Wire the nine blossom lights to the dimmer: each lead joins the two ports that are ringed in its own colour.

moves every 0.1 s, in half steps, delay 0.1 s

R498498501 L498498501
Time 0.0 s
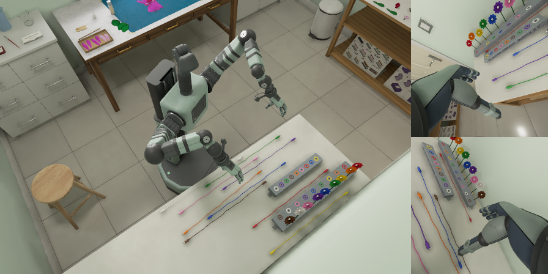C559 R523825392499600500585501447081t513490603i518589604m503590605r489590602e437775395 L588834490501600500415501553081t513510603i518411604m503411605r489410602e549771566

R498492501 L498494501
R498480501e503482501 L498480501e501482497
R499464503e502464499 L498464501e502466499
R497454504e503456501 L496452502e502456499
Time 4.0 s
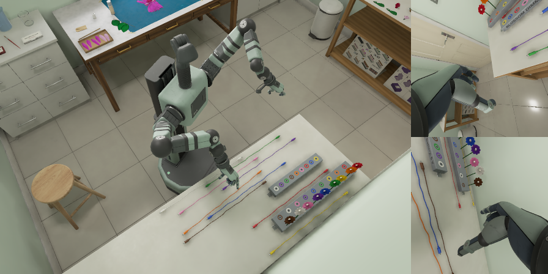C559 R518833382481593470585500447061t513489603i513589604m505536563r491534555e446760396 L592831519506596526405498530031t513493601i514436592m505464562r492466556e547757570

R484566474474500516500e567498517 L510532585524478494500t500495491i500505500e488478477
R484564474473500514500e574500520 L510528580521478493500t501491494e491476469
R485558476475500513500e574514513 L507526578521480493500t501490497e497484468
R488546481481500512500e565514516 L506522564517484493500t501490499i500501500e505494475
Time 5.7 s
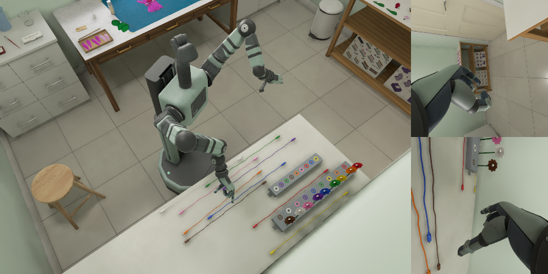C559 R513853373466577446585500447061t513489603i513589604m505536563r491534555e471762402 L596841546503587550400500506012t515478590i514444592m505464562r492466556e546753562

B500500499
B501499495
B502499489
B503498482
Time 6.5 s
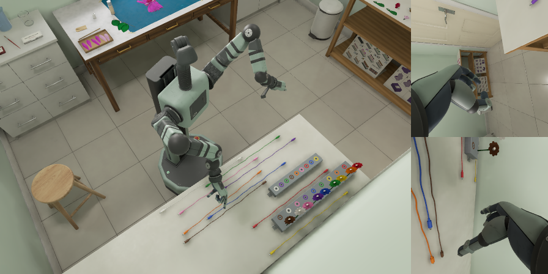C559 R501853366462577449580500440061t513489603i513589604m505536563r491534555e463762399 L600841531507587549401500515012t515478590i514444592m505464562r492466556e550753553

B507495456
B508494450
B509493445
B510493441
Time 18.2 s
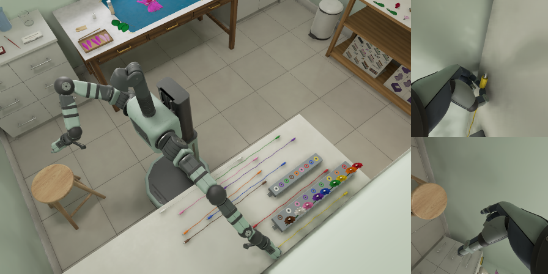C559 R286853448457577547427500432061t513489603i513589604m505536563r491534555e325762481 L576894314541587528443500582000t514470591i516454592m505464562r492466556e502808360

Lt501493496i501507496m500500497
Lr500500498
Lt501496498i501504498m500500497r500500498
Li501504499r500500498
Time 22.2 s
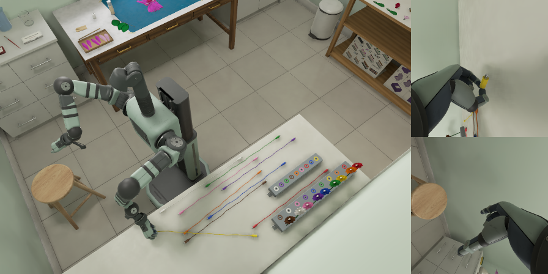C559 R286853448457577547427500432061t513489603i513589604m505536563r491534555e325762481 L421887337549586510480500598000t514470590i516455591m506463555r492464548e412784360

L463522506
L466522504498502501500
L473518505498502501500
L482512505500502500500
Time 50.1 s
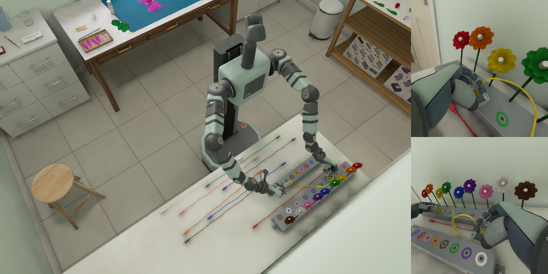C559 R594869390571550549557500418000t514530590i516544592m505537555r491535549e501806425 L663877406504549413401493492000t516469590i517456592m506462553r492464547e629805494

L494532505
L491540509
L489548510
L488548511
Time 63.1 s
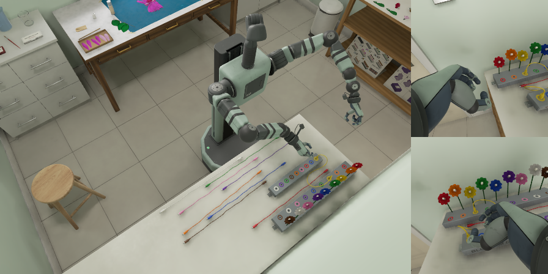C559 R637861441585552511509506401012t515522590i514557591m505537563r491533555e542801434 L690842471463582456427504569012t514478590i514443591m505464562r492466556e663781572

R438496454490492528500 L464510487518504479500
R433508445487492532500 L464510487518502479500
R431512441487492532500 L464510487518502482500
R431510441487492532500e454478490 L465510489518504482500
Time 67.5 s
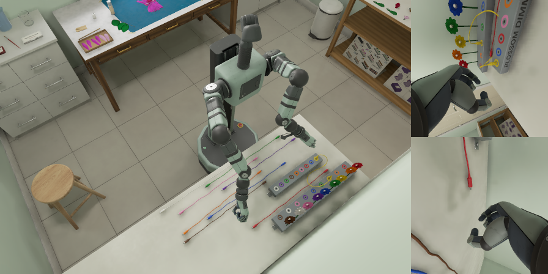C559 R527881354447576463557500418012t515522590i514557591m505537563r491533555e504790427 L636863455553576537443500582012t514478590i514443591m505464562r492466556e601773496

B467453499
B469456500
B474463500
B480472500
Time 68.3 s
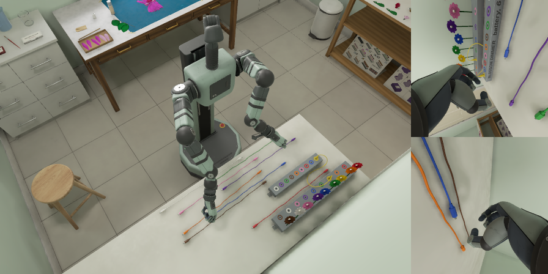C559 R489881354448577463557500418012t515522590i514557591m505537563r491533555e470791427 L598862455554576537443500582012t514478590i514443591m505464562r492466556e566773496

hold
hold
hold
hold
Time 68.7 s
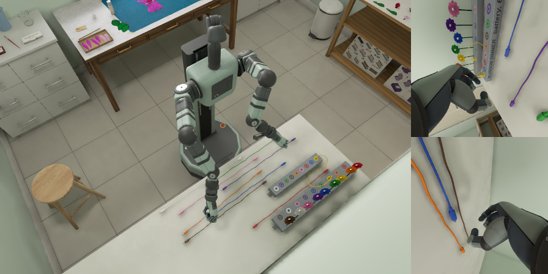C559 R490882354447577464557500418012t515522590i514557591m505537563r491533555e470791427 L600862455554576537443500582012t514478590i514443591m505464562r492466556e567773496

hold
R502500504 L510512493
R499502503 L517526480
R499504503 L524542467
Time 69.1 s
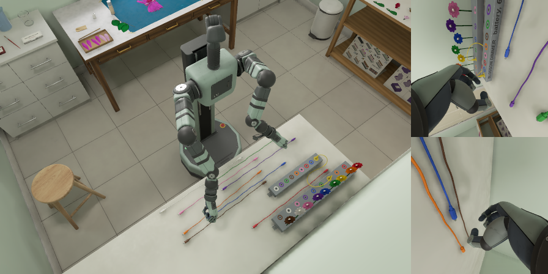C559 R490882354447577463557500418012t515522590i514557591m505537563r491533555e469791427 L600863454554576537443500582012t514478590i514443591m505464562r492466556e567774495

L532554457e520574478
R502502504 L534558453e524584481
L537556458e517584485
R502502504 L528546467e508572489
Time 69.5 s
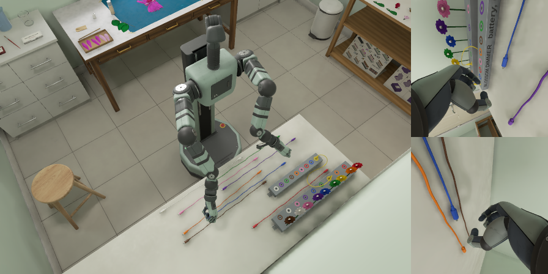C559 R490883354447577464557500418012t515522590i514557591m505537563r491533555e470792427 L606875444553576537443500582012t514478590i514443591m505464562r492466556e570788491

L519532476e502554495
R499500503 L510516488e499530498
Le500512500
hold
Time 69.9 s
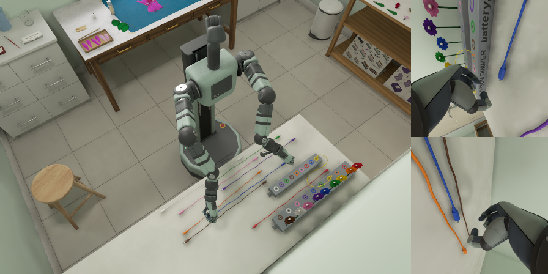C559 R490883354447577464557500418012t515522590i514557591m505537563r491533555e470792427 L611882438554576537443500582012t514478590i514443591m505464562r492466556e571800489

R500498504
R503500505 L498500501
R509510513 L486510494
R518522522 L472522485e478542491
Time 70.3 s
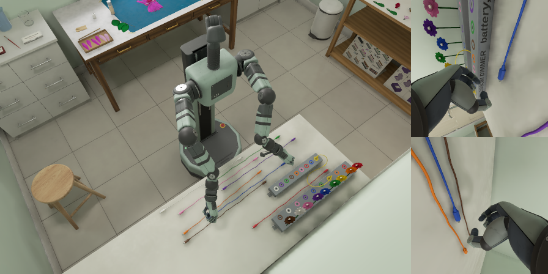C559 R491884354447577464557500418012t515522590i514557591m505537563r491533555e470792427 L611883438554576537443500582012t514478590i514443591m505464562r492466556e570800489

R525532527498498501500 L463530481500498500500
R526536529 L463532481
R518530522 L473528487e469556496
R511520512 L487522496e484548499
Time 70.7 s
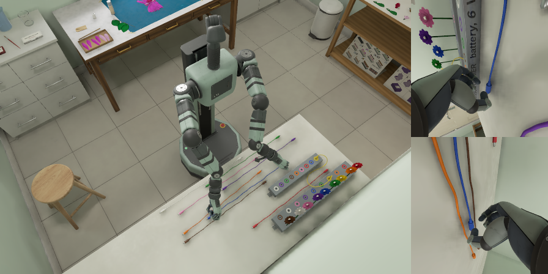C559 R496892360447576463558500418012t515522590i514557591m505537563r491533555e475797427 L603890433553576538442500582012t514478590i514443591m505464562r492466556e563810487

R504514507 L495518503e489536501
R502510504 L497512504e493526499
L499506503
R499500503
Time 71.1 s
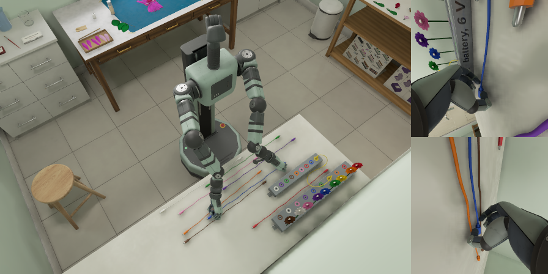C559 R497895361447576463558500418012t514522590i514557591m505537563r491533555e477800427 L602893433553576538442500581012t514478590i514443591m505464562r492466556e561817488

hold
hold
Rt501500501 L500500504
Rt501501501i500499501 Lt500499500i500501500
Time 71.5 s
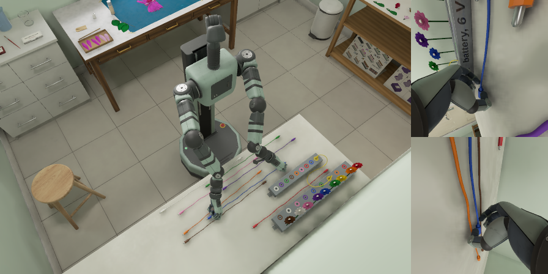C559 R497895361447576463558500418012t514522590i514557591m505537563r491533555e477800427 L602893433553576538442500582012t514478590i514443591m505464562r492466556e561817488

Rt501504501i501496501 Lt501496500i501505500
Ri501495500
Rt501504500i501494500 Lt500496500
Ri500495500 Li500504500
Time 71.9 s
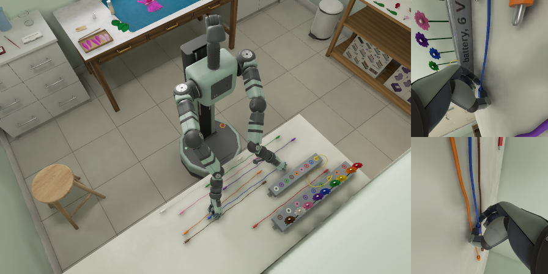C559 R497895361447576463558500418008t514525591i515553592m505537563r491533555e477800427 L602893433553576538442500582007t515475590i515447591m505464562r492466556e561817488

Ri500495500 Li500504500
Rt501503500i500495500 Lt500498500i500504500
Rt501503500i501495500 Li500504500
Rt501503500i501495499 Lt500497500i500504500
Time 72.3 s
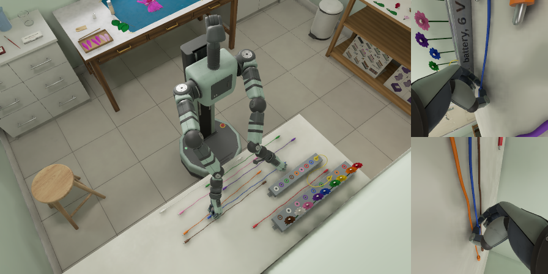C559 R497895361447576463558500418002t514527590i515547592m505537563r491533555e477800427 L602893433553576538442500582002t514472590i515451591m505464562r492466556e561817488

Rt501504500i501495499 Lt500497500i500504500
Rt501504500i501495499 Lt500496500i500504500
Rt501502499i500498499 Lt500496500i500504500
Rt501505498i500495497m500500498r500501499 Lt500500499i500501499
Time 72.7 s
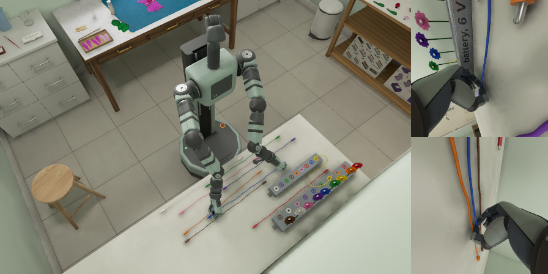C559 R497895361447576463558499418000t514528591i516543592m505537563r491533555e477800427 L602893432553576538442500582000t514469591i516454591m505464562r492466556e561817488

R499502503501500502500t502508496i501493495m500500497r500500497 Lt501496498i501504498m500500498r500500498
Lt501494497i501507497m500500497
Rm500500497r500500498 Lt501493497i501507497r500500497
Rr500500498 Lm500500497
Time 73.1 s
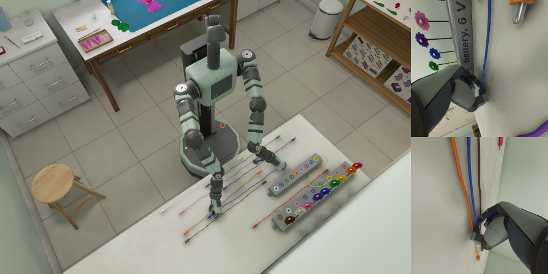C559 R497895361447576463558500418000t514529591i516543592m505537560r492534553e477800427 L602893432553576538442500582000t514469591i516454591m505464560r492466554e561817488

Rm500500497r500500498 Lr500500498
Lm500500497r500500498
Rm500500497r500500498 Lr500500498
hold
Rm500500498r500501498 Lm500500498r500500498
R500500504 L500500504
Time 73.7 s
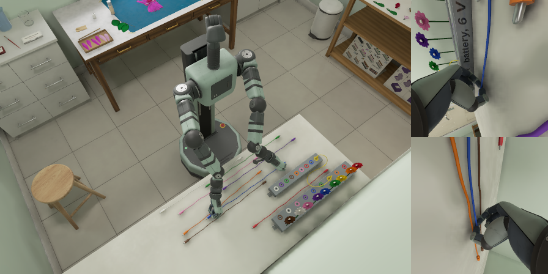C559 R497895360447576463557500418000t514529591i516543592m505537555r492534549e477800427 L602893432553576538442500582000t514469591i516454591m505464556r492466550e561817488

R502492504502500499500m500501498r500501498 L499492503
R503478505503500496500 L496480502496498502500m500499498r500499498
R506452508503500489500t502507497i501494496r500501499 L496456500491494505500t501494497i501506497
R511430512505502484500t501505498i500496497 L490438498484494508500t501496498i501504498
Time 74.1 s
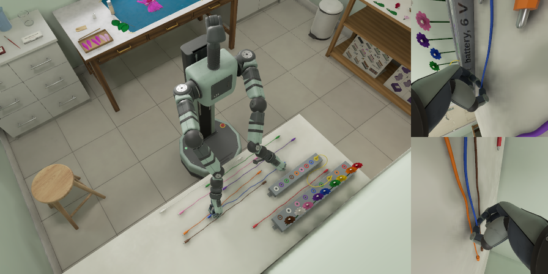C559 R497893361448577464558500418000t514529591i516543592m505538553r491535547e476798427 L601892432553576537442500581000t514470591i516454592m505463554r492466548e562815487

R513420516510504479500t501504499i500496498m500499501r500500501 L487428500479492511500i501503498m500500501r500499500
R512420519512504476500m500499502r500500502 L487428500476490515500m500500502r500500501
R509434522513504473500t501504498e438460507 L488438504473488517500r500500502
R507450526514506470500m500500502 L488450508471488517500
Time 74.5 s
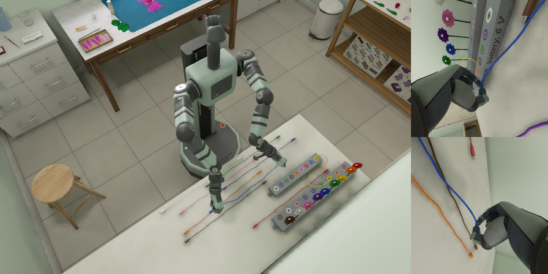C559 R500877364460587470556497417000t514529591i516543592m505537554r491535548e466784428 L598877431544585528437507577000t515470591i516454592m505463554r492465548e569799489

R505460527514506470500 L490460512471488517500
R503462528514504470500 L491464514473488517500
R504464529514504470500 L491466514473488517500e528462524
R504466529514504470500 L491466514471488517500e523462522
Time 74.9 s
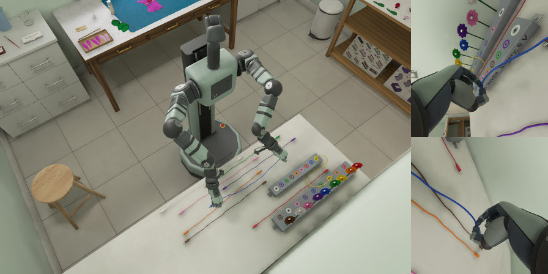C559 R502868369480596481551494414000t514529591i516543592m505537556r491536549e452779431 L596868432530595511429515569000t515470591i516454592m505463555r492465549e579788494

R503466528514504470500 L489466513471488517500e522464525
R503464528514504470500 L489466513471488517500e519466524
R504466529514506470500 L491466514472488515500
R504468529514506470500 L491468514472488515500
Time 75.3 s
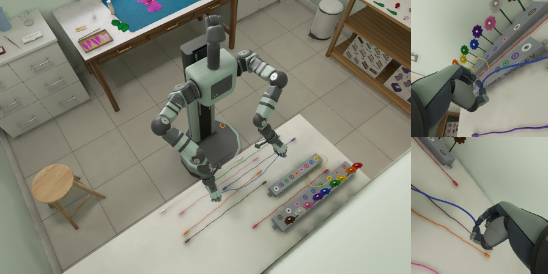C559 R503861375502600492547492412000t514529591i516543592m505537556r491536549e438779434 L593861433517598492421519558000t515470591i516454592m505463555r492465549e584779500

R503474528515504472500 L491474514471488517500
R504480525515504472500 L491480514471488517500
R503488523512504471500 L492488511473488517500
R501494524512504471500 L492494511473488517500
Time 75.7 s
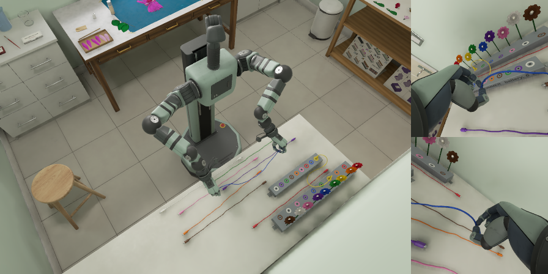C559 R505855381524597502541492409000t514529591i516543592m505537556r491536549e428782438 L590855435507595471413520546000t515470591i516454592m505463555r492465549e590776506

R500494522514504470500 L490496512470488516500
R503494523514504470500 L491496514470488516500
R503496523514506470500 L493498513471488517500
R503498523514506470500 L492498511471488517500
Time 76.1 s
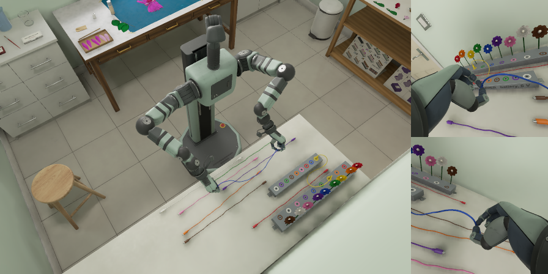C559 R506853386545589511536493407000t514529591i516543592m505537556r491536549e419790441 L588854437499587451407518533000t515470591i516454592m505463555r492465549e593776508

R503498523514504470500 L492496511472488515500
R501496524514504470500 L490496512472488515500e500508496
R501496524514504470500 L490498512470488516500e487500489
R504498525512504471500 L490498512470488516500e477494482
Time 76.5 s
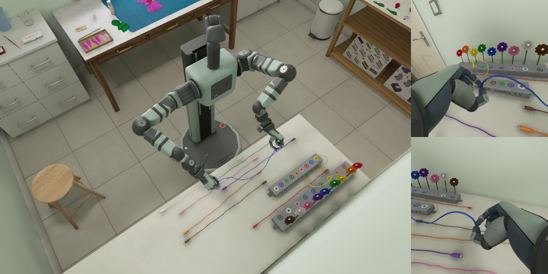C559 R507852391565574518531495405000t514529591i516543592m505537556r491536549e412798445 L586853438494574433403512522000t515470591i516454592m505463555r492465549e595778508

R503498523512504471500 L492496511473488517500e474496480
R503498523513504473500 L491498509474488516500e470500477
R503498519511504478500 L493500508477490512500e470502477
R503498514507504483500 L497498506484494508500e476500483
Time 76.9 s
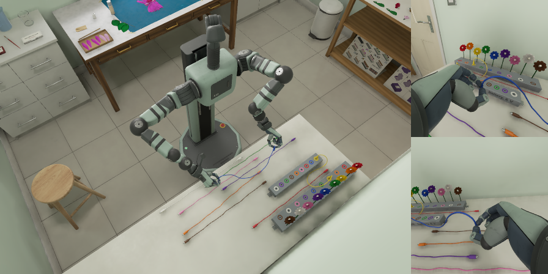C559 R508852396580557522527499404000t514529591i516543592m505537556r491536549e407804449 L584852439492557418401503512000t515470591i516454592m505463555r492465549e589778504

R501498511 L498498505491496505500
R501498506501500497500 L500498504
hold
hold
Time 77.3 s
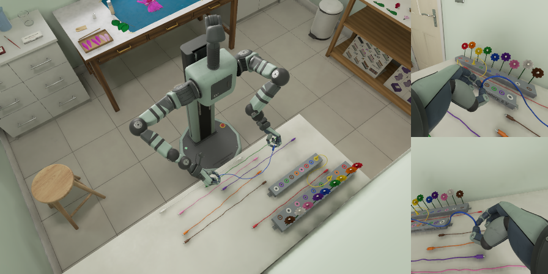C559 R509851397584549522526500403000t514529591i516543592m505537556r491536549e406806450 L583851440493550413400500508000t515470591i516454592m505463555r492465549e586778502

R499498503
hold
hold
hold
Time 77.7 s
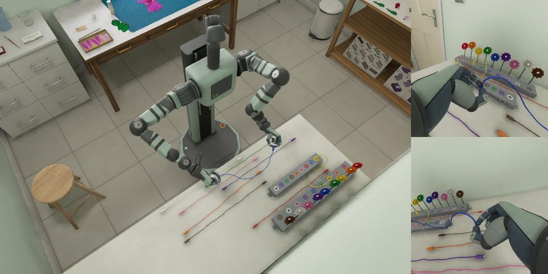C559 R509851397584549523526500403000t514529591i516543592m505537556r491536549e406806450 L583851440493550414400500508000t515470591i516454592m505463555r492465549e586778502

hold
hold
hold
B505505500
B514515499
